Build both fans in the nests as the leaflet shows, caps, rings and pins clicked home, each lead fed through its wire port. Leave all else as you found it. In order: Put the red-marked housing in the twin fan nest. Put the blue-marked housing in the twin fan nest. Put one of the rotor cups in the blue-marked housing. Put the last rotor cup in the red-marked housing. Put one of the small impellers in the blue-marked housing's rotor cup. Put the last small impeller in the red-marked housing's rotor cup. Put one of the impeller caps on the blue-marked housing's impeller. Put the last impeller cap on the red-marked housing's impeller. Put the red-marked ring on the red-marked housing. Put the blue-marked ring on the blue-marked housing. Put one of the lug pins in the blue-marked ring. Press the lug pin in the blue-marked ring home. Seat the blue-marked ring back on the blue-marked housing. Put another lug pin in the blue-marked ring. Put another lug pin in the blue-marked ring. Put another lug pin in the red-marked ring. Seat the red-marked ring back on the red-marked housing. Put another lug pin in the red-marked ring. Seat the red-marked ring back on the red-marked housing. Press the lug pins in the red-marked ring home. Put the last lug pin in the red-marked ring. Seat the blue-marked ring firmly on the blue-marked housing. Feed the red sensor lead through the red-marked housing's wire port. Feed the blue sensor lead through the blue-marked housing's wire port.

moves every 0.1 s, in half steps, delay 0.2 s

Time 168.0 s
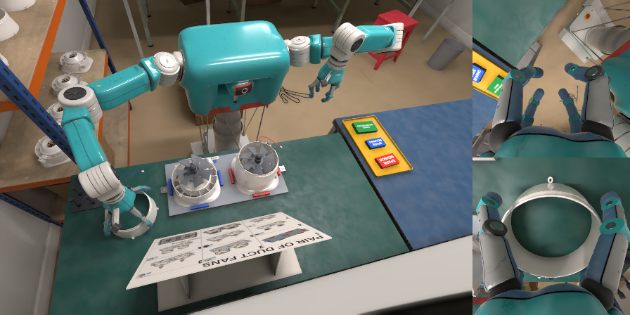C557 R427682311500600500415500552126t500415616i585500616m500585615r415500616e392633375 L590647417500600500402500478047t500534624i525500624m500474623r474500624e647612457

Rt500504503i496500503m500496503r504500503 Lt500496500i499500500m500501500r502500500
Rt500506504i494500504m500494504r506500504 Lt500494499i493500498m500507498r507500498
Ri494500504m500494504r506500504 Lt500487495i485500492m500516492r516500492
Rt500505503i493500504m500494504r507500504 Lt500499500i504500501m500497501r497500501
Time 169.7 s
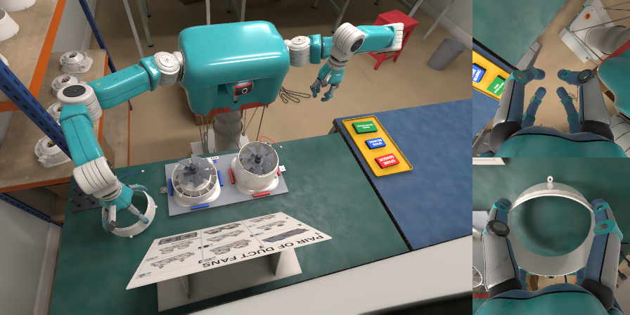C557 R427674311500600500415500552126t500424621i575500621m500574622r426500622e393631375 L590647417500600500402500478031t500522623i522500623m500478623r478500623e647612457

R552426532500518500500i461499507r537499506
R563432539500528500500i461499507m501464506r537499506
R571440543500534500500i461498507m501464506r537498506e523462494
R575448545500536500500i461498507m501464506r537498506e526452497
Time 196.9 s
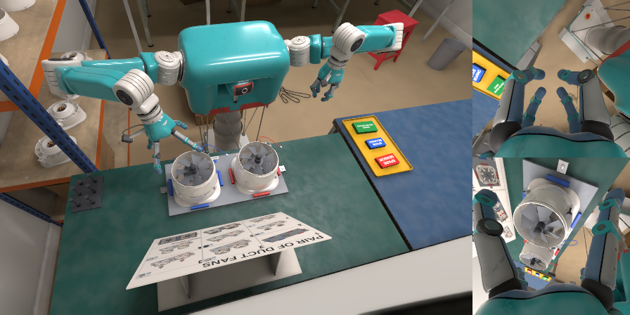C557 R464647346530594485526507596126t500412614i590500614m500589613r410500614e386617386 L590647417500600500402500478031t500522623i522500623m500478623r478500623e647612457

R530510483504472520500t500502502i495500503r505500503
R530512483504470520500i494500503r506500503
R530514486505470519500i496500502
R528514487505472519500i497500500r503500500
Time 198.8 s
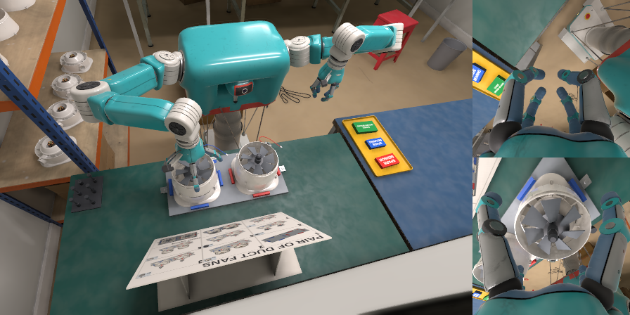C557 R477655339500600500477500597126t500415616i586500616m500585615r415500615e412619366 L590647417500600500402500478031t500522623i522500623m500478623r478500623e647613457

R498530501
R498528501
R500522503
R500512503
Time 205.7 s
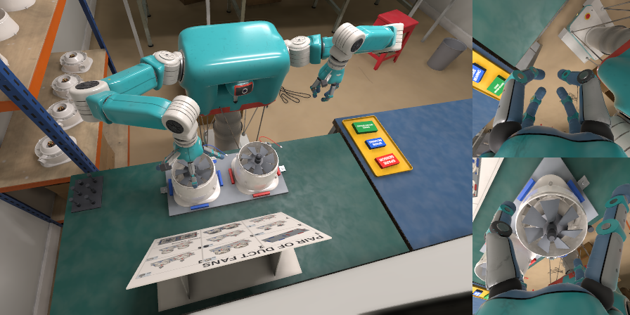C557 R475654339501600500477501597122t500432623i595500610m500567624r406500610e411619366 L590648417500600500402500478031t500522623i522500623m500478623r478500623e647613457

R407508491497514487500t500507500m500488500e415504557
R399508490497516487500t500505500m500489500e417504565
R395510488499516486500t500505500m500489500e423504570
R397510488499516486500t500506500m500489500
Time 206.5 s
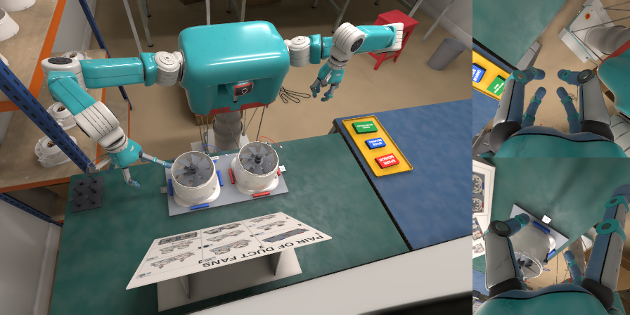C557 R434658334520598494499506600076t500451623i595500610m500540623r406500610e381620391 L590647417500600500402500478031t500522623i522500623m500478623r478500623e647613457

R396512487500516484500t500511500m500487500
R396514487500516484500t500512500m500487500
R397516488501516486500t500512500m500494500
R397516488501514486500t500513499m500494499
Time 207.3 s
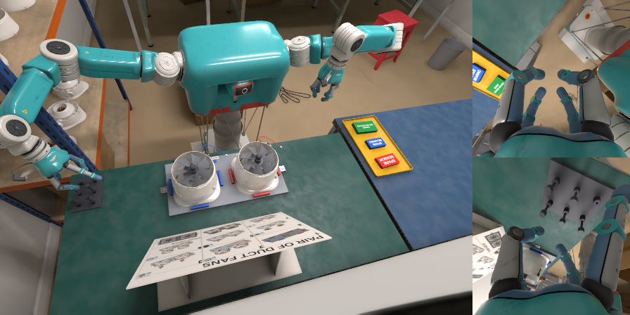C557 R389666328541591487524503597028t500478623i595500610m500519623r406500610e373619408 L590647417500600500402500478031t500522623i522500623m500478623r478500623e647613457

R475518497500504497500t500512495i499500500m500487493r501500500
R490506500t500500501i502500498m500500501r498500498
R498498501t500505498i501500499m500492496r499500499
Rt500496503m500510504
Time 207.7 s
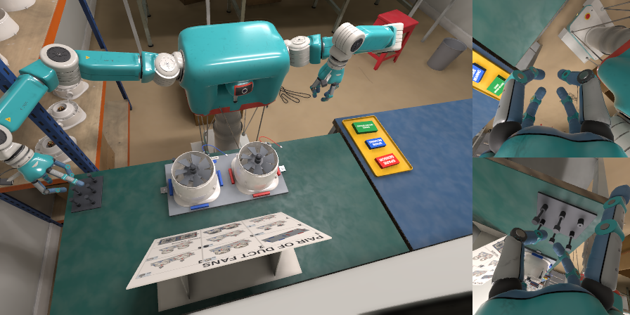C557 R380671327545588486529500596011t500485620i593500611m500510619r407500611e373622405 L590647417500600500402500478031t500522623i522500623m500478623r478500623e647613457

Rm500508503
Ri503500497r497500497
hold
hold
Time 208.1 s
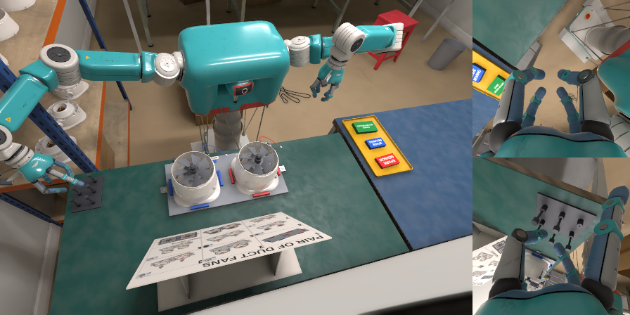C557 R380671327544589486529500596020t500482622i593500612m500516622r407500612e373622405 L590647417500600500402500478031t500522623i522500623m500478623r478500623e647613457

R501510502502502499500i502500498
R504524502i504500496
R504530502r495500495
R500526503499500498500
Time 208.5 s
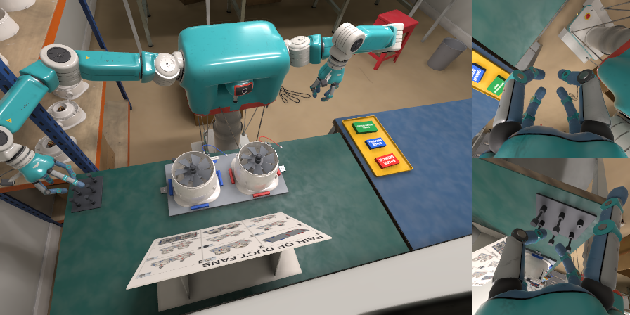C557 R380672327545588486530500595023t500482623i592500612m500518623r408500612e373622405 L590647417500600500402500478031t500522623i522500623m500478623r478500623e647613457

R498512501
R498502501r497500497
Rr497500497
hold
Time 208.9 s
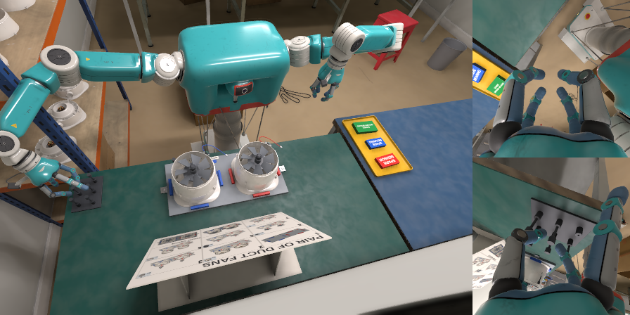C557 R380677327545588486530500595024t500482623i592500612m500518623r407500611e373623405 L590647417500600500402500478031t500522623i522500623m500478623r478500623e647613457

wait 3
Rt500505500m500496500
hold
Rm500495500
Rt500505500m500495500
Rt500505500m500495500
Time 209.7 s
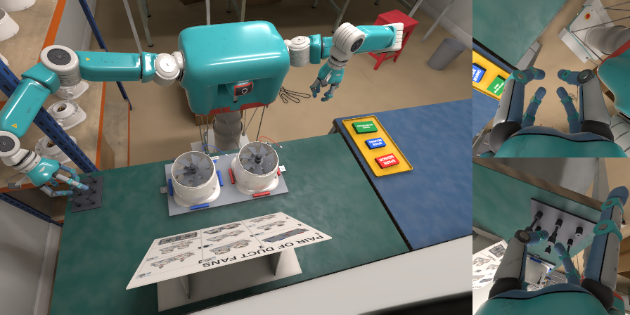C557 R380677327545588486530500595017t500486623i592500612m500516623r407500612e373623405 L590647417500600500402500478031t500522623i522500623m500478623r478500623e647613457

Rm500495500
Rt500503500
Rt500503498i503500497m500494497r497500497
Rt500507495i501500499m500489493r499500499
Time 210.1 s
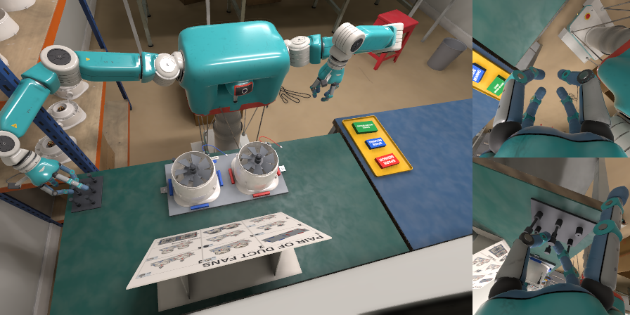C557 R380677327545588486530500595009t500489624i592500612m500512624r407500612e373623405 L590647417500600500402500478031t500522623i522500623m500478623r478500623e647613457

Rt500510493i498500502m500485490r502500502
R501490502t500510494i496500503m500486492r504500503
R501478502i496500503r505500503
R500468500i496500503r504500503
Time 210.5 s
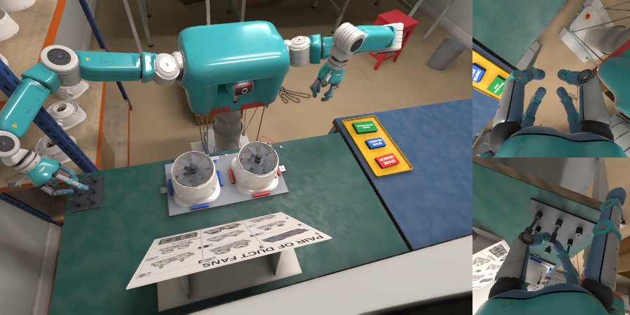C557 R380677327545588486530500595007t500490622i590500614m500510622r409500613e373623405 L590647417500600500402500478031t500522623i522500623m500478623r478500623e647613457

R500460500i496500503r505500504
R498450501r506500504
R498440501i498500501r503500502
R510440500500498500500
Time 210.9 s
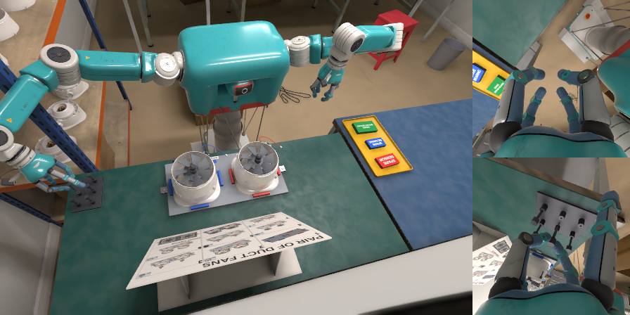C557 R380670327545588486530500595007t500490622i586500617m500510622r415500617e373622405 L590647417500600500402500478031t500522623i522500623m500478623r478500623e647613457

R529450497501496502500
R556462496500492503500
R580470494499484506500
R595476493498472507500
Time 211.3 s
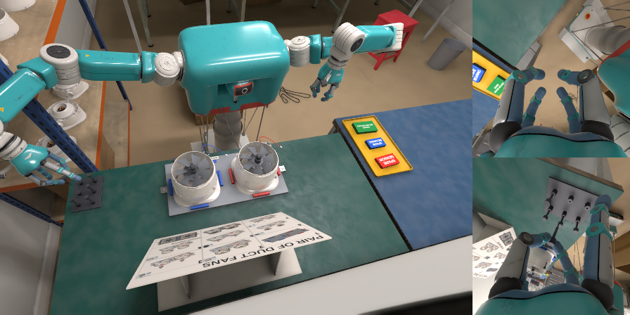C557 R385658327545588487528500596007t500490622i581500620m500510622r417500619e374621404 L590647417500600500402500478031t500522623i522500623m500478623r478500623e647613457

R600482490499462508500e521500460
R603488491499454508500
R603488491499450508500
R602494492501448507500
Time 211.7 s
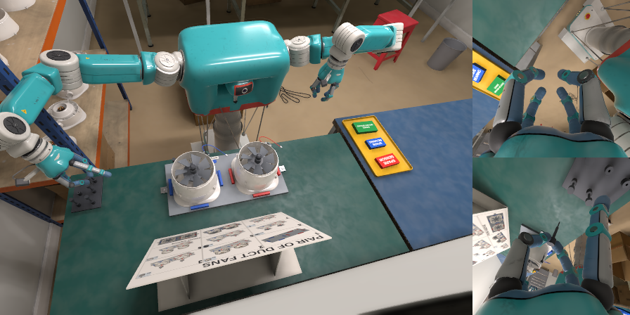C557 R406654325541591497504502600007t500490622i581500620m500510622r417500619e377621398 L590647417500600500402500478031t500522623i522500623m500478623r478500623e647612457

R603496491503446503500
R605496492503446500500
R602498492503448500500
R603500493503448497500
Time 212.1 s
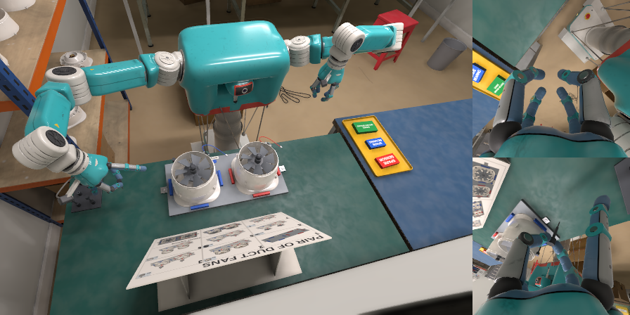C557 R429653323535593514464500593007t500490622i581500620m500510622r417500619e386623384 L590647417500600500402500478031t500522623i522500623m500478623r478500623e647612457

R606502494505448493500
R600506496506450492500
R591510498506452492500e587496455
R572512500505462493500e570492472
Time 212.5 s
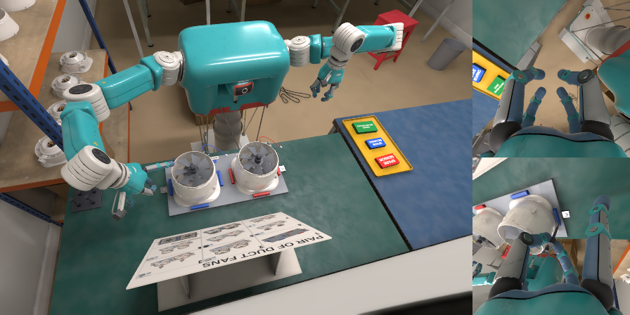C557 R452654321529591530430499572007t500490622i581500620m500510622r417500619e403625369 L590647417500600500402500478031t500522623i522500623m500478623r478500623e647612457

R548512505503474495500
R525512505502486496500
R508504504
hold
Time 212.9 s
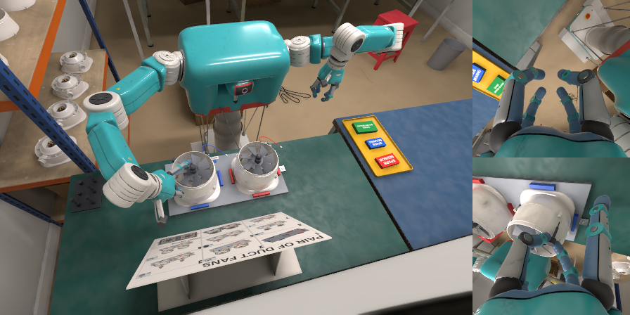C557 R465657321524589540415499552007t500490622i581500620m500510622r417500619e418625362 L590648417500600500402500478031t500522623i522500623m500478623r478500623e647612457

R498496501500500500500
hold
hold
R501500494503500500500
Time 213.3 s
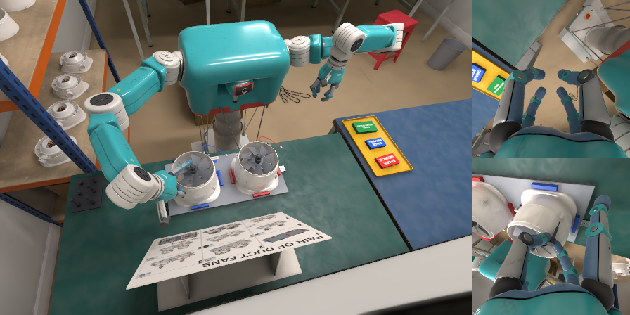C557 R466658321524588540414500550007t500490622i581500620m500510622r417500619e419626361 L590647417500600500402500478031t500522623i522500623m500478623r478500623e647612457

R501502489507500502500
R501504494e516494497
R499504506e495490504
R497504513
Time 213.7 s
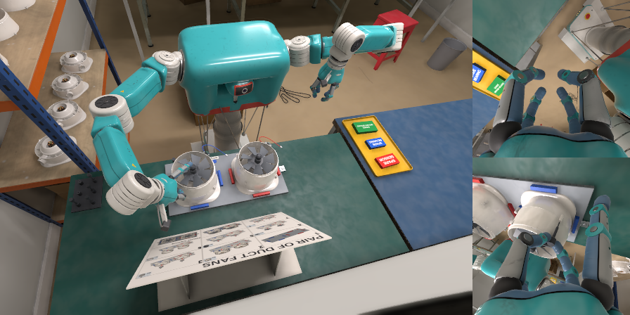C557 R466658320523587543414498550007t500490622i581500620m500510622r417500619e422626360 L590647417500600500402500478031t500522623i522500623m500478623r478500623e647612457

R499506511
R499506511
R499506511
R498506507
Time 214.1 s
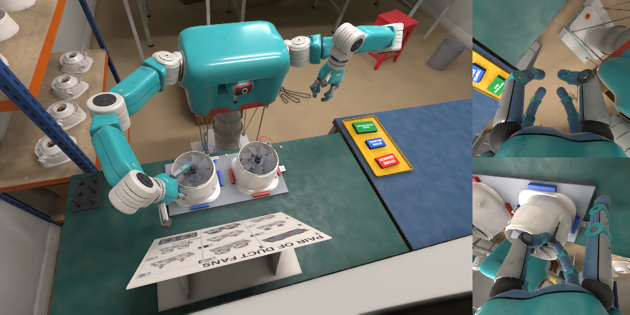C557 R466660321523587543414497550007t500490622i581500620m500510622r417500619e420625361 L590648417500600500402500478031t500522623i522500623m500478623r478500623e647613457

R500504503
R500500500
hold
hold
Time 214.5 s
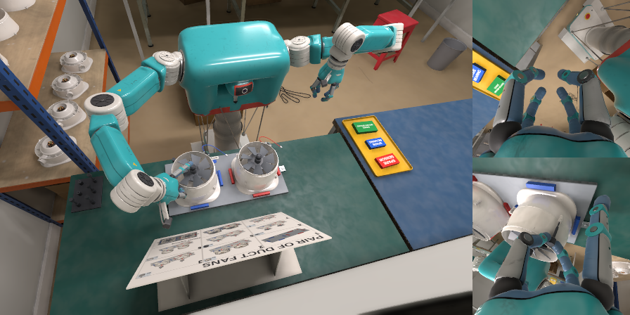C557 R466662322523587543414498550007t500490622i581500620m500510622r417500619e418626362 L590647417500600500402500478031t500522623i522500623m500478623r478500623e647613457

R500488500
R500480500
R500476500
R500478500
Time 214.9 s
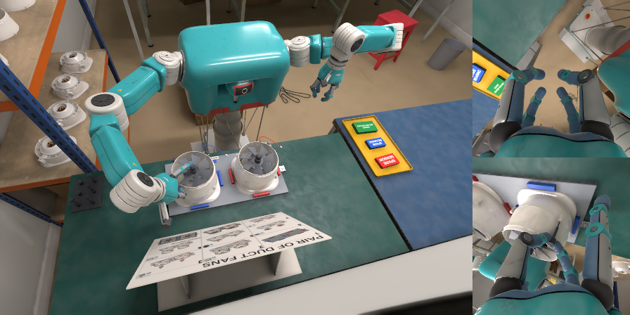C557 R466660322523587543414498550007t500490622i581500620m500510622r417500619e419626361 L590647417500600500402500478031t500522623i522500623m500478623r478500623e647613457

hold
R500494503
hold
R498496501
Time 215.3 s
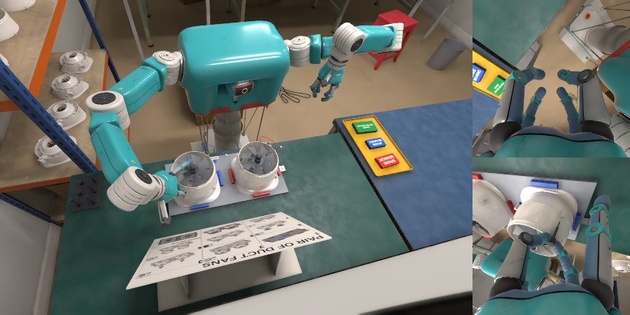C557 R466657322523587543414498550007t500490622i581500620m500510622r417500619e420624361 L590647417500600500402500478031t500522623i522500623m500478623r478500623e647613457

hold
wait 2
R500500490
R500502482502500499500
R501504492
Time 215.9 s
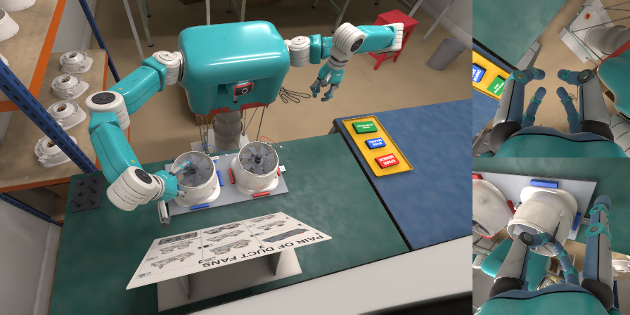C557 R466657322523587543414498550007t500490622i581500620m500510622r417500619e420624361 L590647417500600500402500478031t500522623i522500623m500478623r478500623e647613457

R498506504
R498506510
R499504511
R500506513
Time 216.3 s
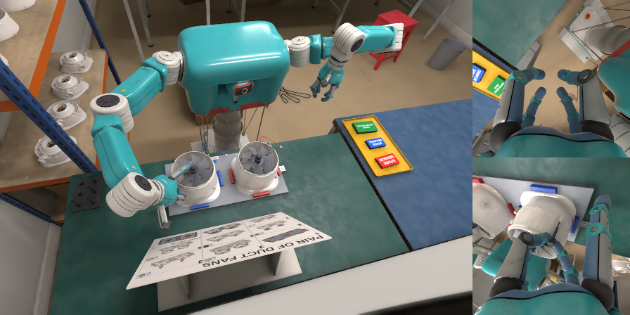C557 R466659320523587544414498550007t500490622i581500620m500510622r417500619e422625360 L590648417500600500402500478031t500522623i522500623m500478623r478500623e647613457

R500508513
R499506508
R498502501
hold
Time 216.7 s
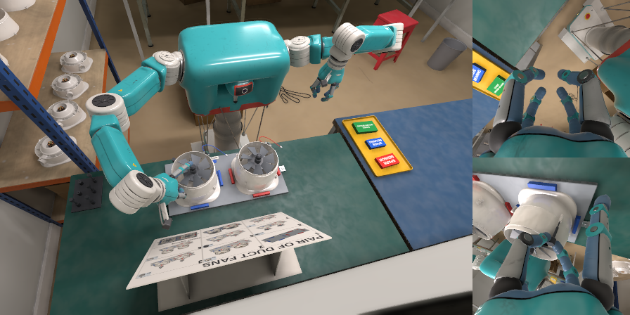C557 R466661322523587544414498550007t500490622i581500620m500510622r417500619e419626361 L590647417500600500402500478031t500522623i522500623m500478623r478500623e647613457

hold
hold
R500488500
R500480500
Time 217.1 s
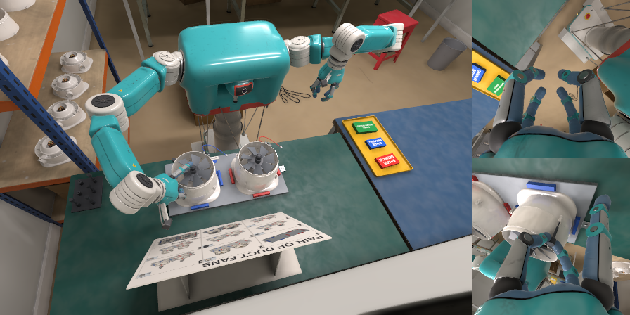C557 R466662322523587544414498550007t500490622i581500620m500510622r417500619e419626361 L590647417500600500402500478031t500522623i522500623m500478623r478500623e647613457

R500476500
R498478501
hold
hold
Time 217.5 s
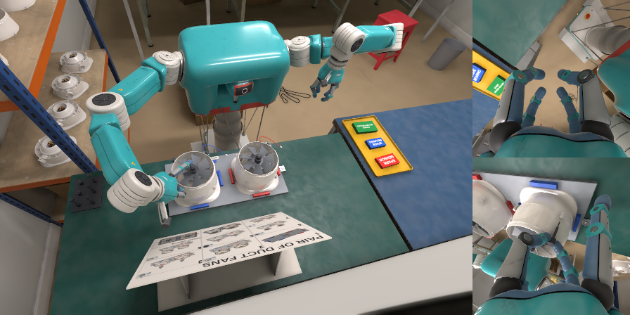C557 R466658322523587544414498550007t500490622i581500620m500510622r417500619e420625361 L590647417500600500402500478031t500522623i522500623m500478623r478500623e647613457

hold
hold
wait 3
R502498490
R502502483
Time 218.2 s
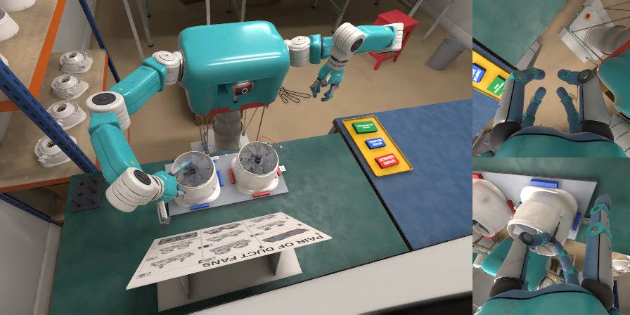C557 R466657322523587544414498550007t500490622i581500620m500510622r417500619e420625361 L590647417500600500402500478031t500522623i522500623m500478623r478500623e647613457

R502504493
R499506506
R498506510
R499504511
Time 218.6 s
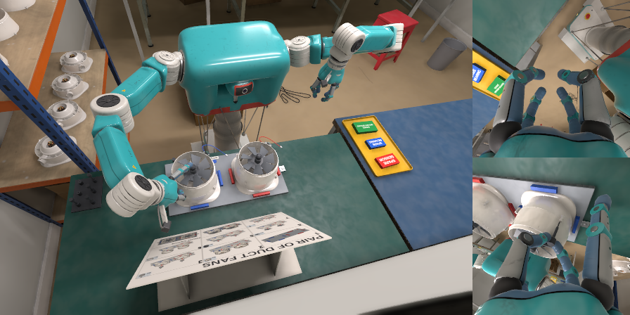C557 R467658320523587544414498550007t500490622i581500620m500510622r417500619e423625360 L590648417500600500402500478031t500522623i522500623m500478623r478500623e647613457

R500506513
R500508513501500502500
R498506507
R498502501
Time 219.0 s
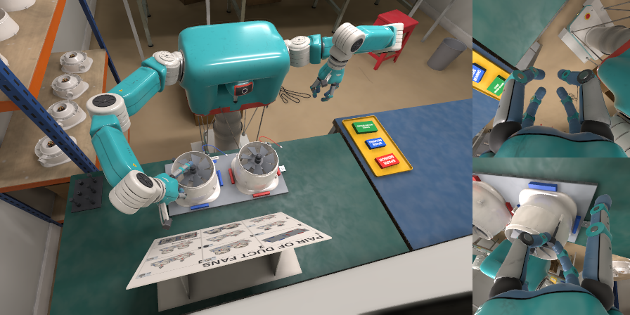C557 R467661322523587544414497550007t500490622i581500620m500510622r417500619e420626361 L590647417500600500402500478031t500522623i522500623m500478623r478500623e647613457

R500500500
hold
hold
R500488500
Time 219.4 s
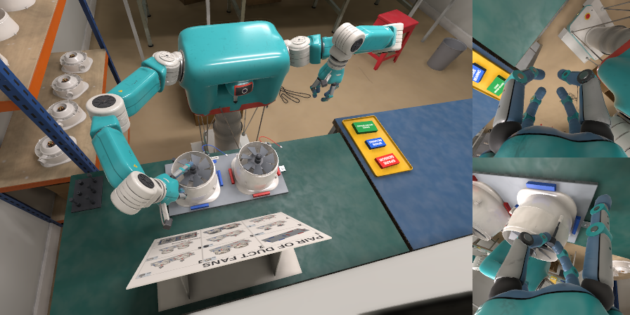C557 R466662322523587544414497550007t500490622i581500620m500510622r417500619e419627361 L590647417500600500402500478031t500522623i522500623m500478623r478500623e647613457

R500480500
R500476500
R498478501
R498486501
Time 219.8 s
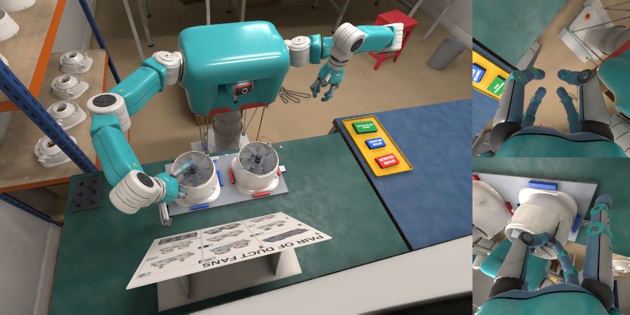C557 R467659322523587544414497550007t500490622i581500620m500510622r417500619e420626361 L590647417500600500402500478031t500522623i522500623m500478623r478500623e647613457

hold
hold
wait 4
R501500492497500500500
R500504484
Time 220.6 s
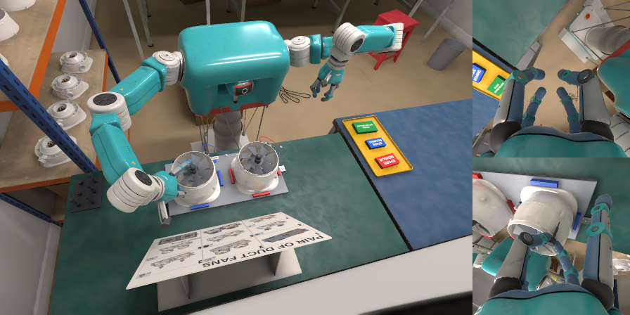C557 R466657322523587544414497550007t500490622i582500620m500510622r417500619e421625361 L590647417500600500402500478031t500522623i522500623m500478623r478500623e647613457

R501504492
R498504504
R499506511
R499506511
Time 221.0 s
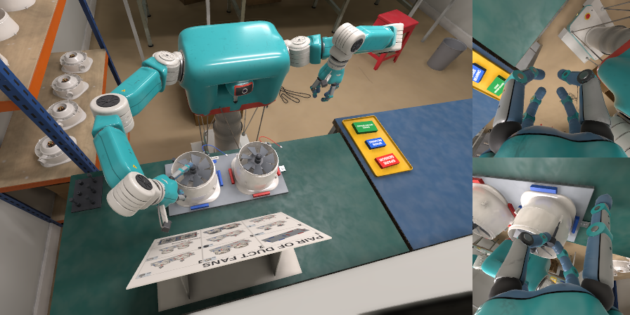C557 R467659320523587544414497550007t500490622i582500620m500510622r417500619e423625360 L590648417500600500402500478031t500522623i522500623m500478623r478500623e647613457

R499506511
R500508513
R499506508
R498502501
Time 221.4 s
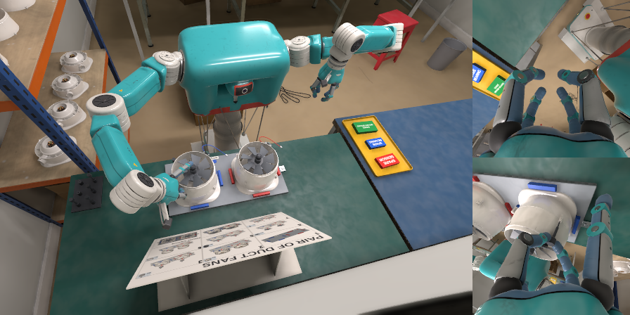C557 R467661322523587543414497550007t500490622i582500619m500510622r417500619e420626361 L590647417500600500402500478031t500522623i522500623m500478623r478500623e647613457

hold
hold
hold
R500488500
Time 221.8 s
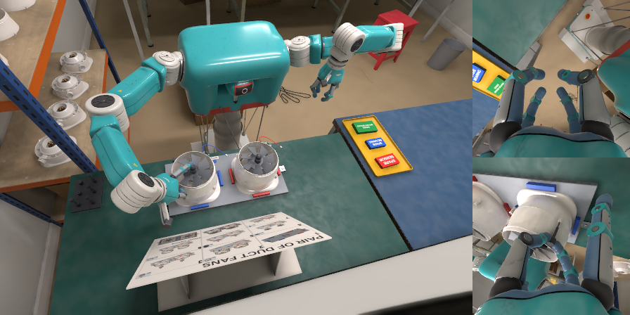C557 R466662322523587543414497550007t500490622i582500619m500510622r417500619e419627361 L590647417500600500402500478031t500522623i522500623m500478623r478500623e647613457

R500480500
R500476500
R500478500
hold
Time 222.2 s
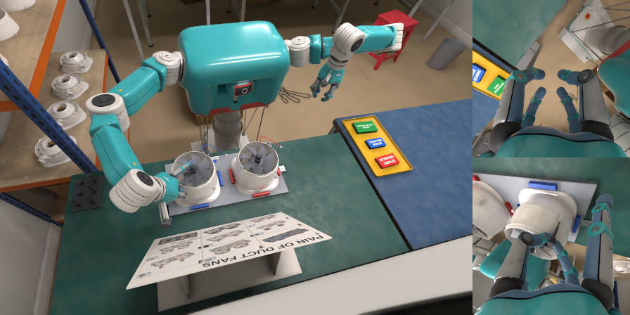C557 R467659322523587543414497550007t500490622i582500619m500510622r417500619e419626361 L590647417500600500402500478031t500522623i522500623m500478623r478500623e647613457

R500494503
R500496503
hold
hold
hold
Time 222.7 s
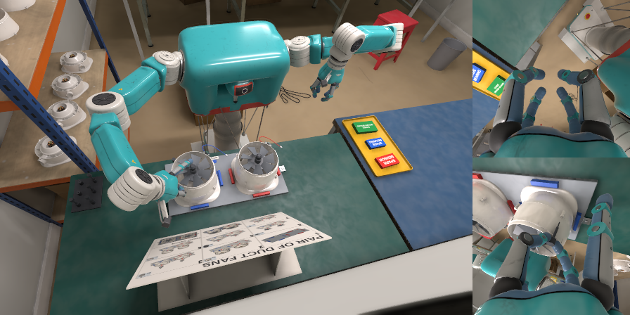C557 R467657322523587543414497550007t500490622i583500619m500510622r417500619e420625361 L590647417500600500402500478031t500522623i522500623m500478623r478500623e647613457

hold
R500500490
R499504483502500499500
R500506490
R498506504
R499504511
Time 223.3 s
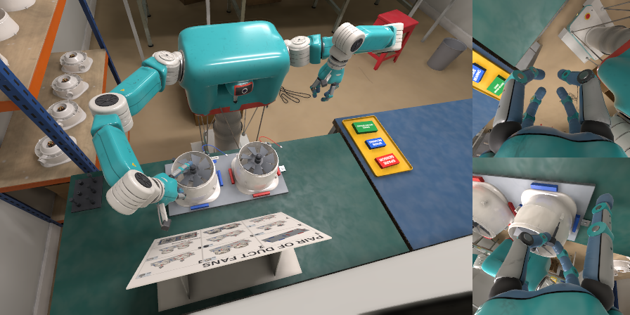C557 R467658320523587544414498550007t500490622i583500619m500510622r417500619e423625360 L590647417500600500402500478031t500522623i522500623m500478623r478500623e647613457

R499504511
R499508511
R499508511
R499504508
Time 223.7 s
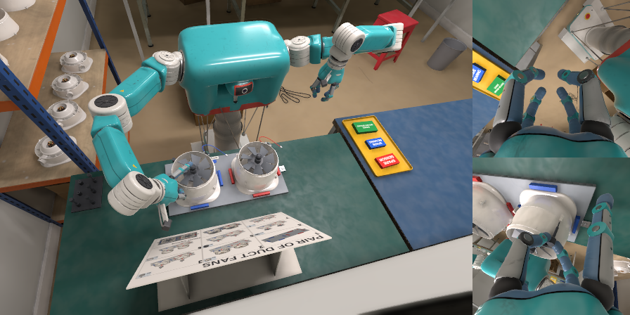C557 R466660321523587544414497550007t500490622i583500619m500510622r417500619e421626361 L590647417500600500402500478031t500522623i522500623m500478623r478500623e647613457

R500502503
hold
hold
hold
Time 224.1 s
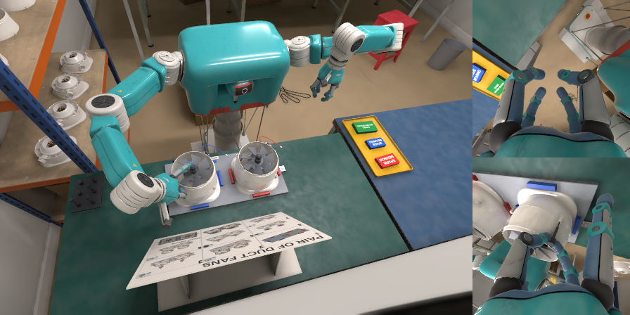C557 R466662322523587544414497550007t500490622i583500619m500510622r417500619e419627361 L590647417500600500402500478031t500522623i522500623m500478623r478500623e647613457

R500488500
R500480500
R500476500
R498478501
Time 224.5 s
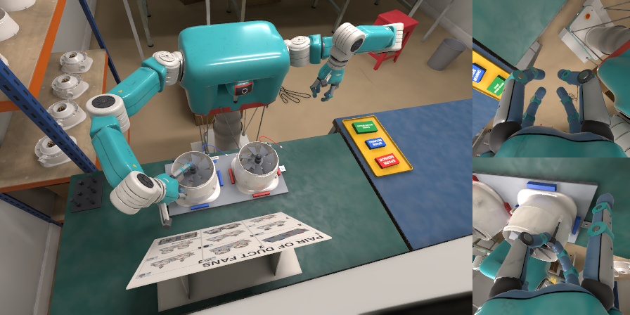C557 R466661322523587544414497550007t500490622i583500619m500510622r417500619e419627361 L590647417500600500402500478031t500522623i522500623m500478623r478500623e647613457

R498486501
hold
hold
hold
